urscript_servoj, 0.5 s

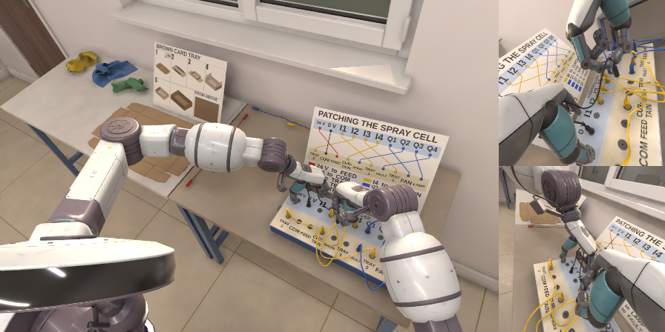R joints 67 45 -37 109 73 -75 4, 676 -139 150, -19 16 -97, 71 70 -2, 0, tips 24 45 134, 28 66 136, 9 55 79. L joints 107 36 -95 101 66 -49 28, 731 -12 85, -8 1 -100, -71 70 7, 49, tips 22 -10 153, 22 -105 154, 9 -54 93. Torso joints 422. Base. Camera 165 -299 1084, 46 43 -78, 54 -83 -14
servoj([1.1765, 0.7792, -0.6405, 1.9104, 1.2809, -1.3039, 0.0668]) # right
rq_move(255) # right
set_thumb([0.024, 0.045, 0.134]) # right
set_index([0.028, 0.066, 0.136]) # right
set_middle([0.009, 0.055, 0.079]) # right
servoj([1.8639, 0.6289, -1.6613, 1.7565, 1.1488, -0.8476, 0.4885]) # left
rq_move(151) # left
set_thumb([0.022, -0.010, 0.153]) # left
set_index([0.022, -0.105, 0.154]) # left
set_middle([0.009, -0.054, 0.093]) # left
set_torso([0.422])
set_base([0.000, 0.000, 0.0000])

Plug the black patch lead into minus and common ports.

servoj([1.1825, 0.7600, -0.6535, 1.9202, 1.2597, -1.3093, 0.0932]) # right
rq_move(254) # right
set_thumb([0.024, 0.051, 0.132]) # right
set_index([0.029, 0.060, 0.133]) # right
servoj([1.8944, 0.7279, -1.6247, 1.7599, 1.3094, -0.8187, 0.3437]) # left
set_thumb([0.022, -0.011, 0.153]) # left
set_index([0.021, -0.105, 0.154]) # left
set_torso([0.423])
set_base([0.000, 0.000, -0.0002])
